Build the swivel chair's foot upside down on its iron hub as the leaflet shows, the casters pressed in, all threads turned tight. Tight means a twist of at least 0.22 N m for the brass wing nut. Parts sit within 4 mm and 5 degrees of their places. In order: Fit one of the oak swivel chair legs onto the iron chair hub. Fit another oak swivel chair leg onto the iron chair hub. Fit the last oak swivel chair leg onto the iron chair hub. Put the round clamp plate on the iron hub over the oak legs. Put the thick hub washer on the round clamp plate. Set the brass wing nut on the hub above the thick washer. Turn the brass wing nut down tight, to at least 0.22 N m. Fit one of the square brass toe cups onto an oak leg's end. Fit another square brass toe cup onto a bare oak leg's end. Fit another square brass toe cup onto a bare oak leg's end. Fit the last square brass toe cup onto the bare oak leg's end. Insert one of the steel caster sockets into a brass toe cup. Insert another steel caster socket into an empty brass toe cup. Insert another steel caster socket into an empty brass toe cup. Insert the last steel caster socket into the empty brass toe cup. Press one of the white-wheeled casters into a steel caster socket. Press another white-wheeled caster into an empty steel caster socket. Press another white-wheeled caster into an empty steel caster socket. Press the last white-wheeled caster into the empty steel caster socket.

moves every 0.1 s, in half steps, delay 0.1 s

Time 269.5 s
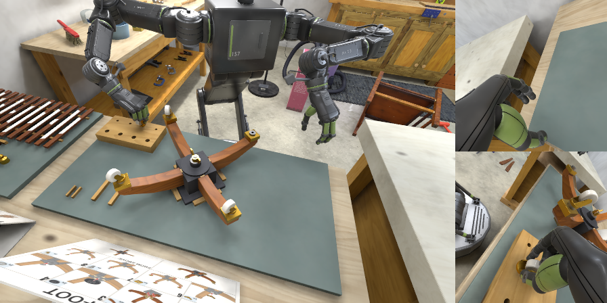C546 R422635420500600500597500474006t515532624i517563626m507543569r490540562l479539556e394558491 L577610379500600500449500586056t515488625i524418625m507417625r490460566l479461559e631558442

R507422500m500500497r500500497l500500498e507490515
R511410498501498502500e506486513
R515400498501496502500m500500497r500501497l500500498e504490507
R517394496500496500500
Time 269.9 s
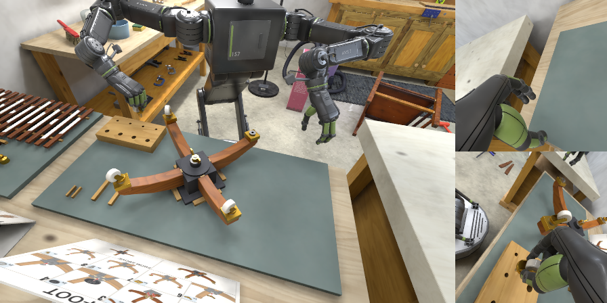C546 R423616419499600500597501475006t515533624i515563626m507544566r490540559l479539553e395556494 L577610379500600500449500586056t515488625i524418625m507417625r490460566l479461559e631558442

R518394495502494499500
R532400491502490499500m500501498r499501498l500501499
R550412485500486500500
R571438478500480500500
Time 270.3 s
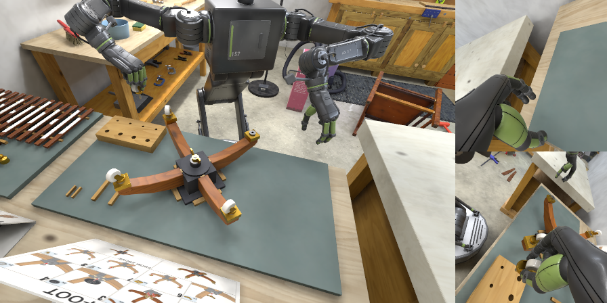C546 R430594417500600500598500482006t515533624i515563626m507544563r490542556l478541552e394554490 L577610380500600500449500586056t515488625i524418625m507417625r490460566l479461559e631558442

R590462474500476500500r500502499l500501499
R600482472502472499500
R604494469502472499500
R602500471499472498500
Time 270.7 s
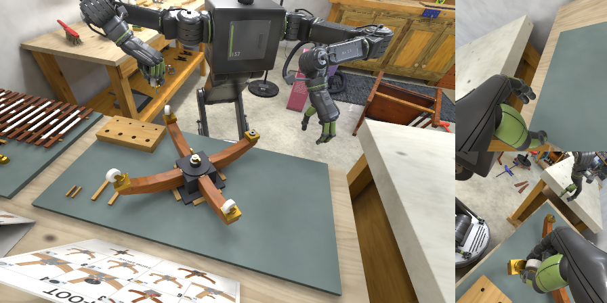C546 R451590411499600501600501502006t515533624i515563626m507545563r490543556l478542551e391556469 L577610379500600500449500586056t515488625i524418625m507417625r490460566l479461559e631558442

R602498471499472498500
R602498471499470498500
R602498471499470498500
R602498471497472499500
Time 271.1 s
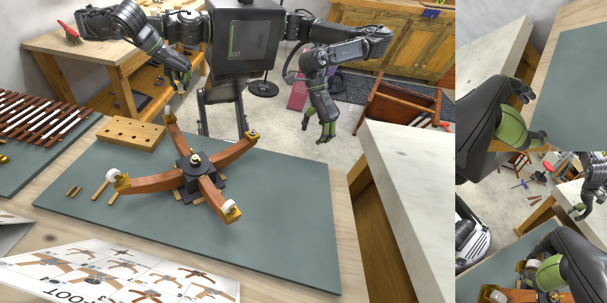C546 R472590404499600501597500523006t515533624i515563626m507545563r490543556l478542551e397564439 L577610379500600500449500586056t515488625i524418625m507417625r490460566l479461559e631558442

R602496471497472499500
R603496472499472498500e583524381
R603498472500472500500e589518394
R602496471499470498500e601512402
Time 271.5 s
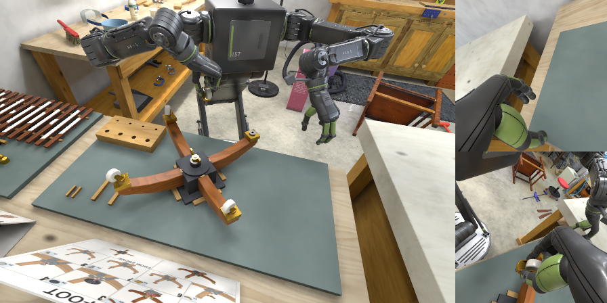C546 R495590396499600500590501543006t515533624i515563626m507545563r490543556l478542551e414570413 L577610379500600500449500586056t515488625i524418625m507417625r490460566l479461559e631558442

R602498471499470498500e607510415
R602500471499472498500e610506427
R602506473497472499500e611502439
R594522476497474499500e601508454
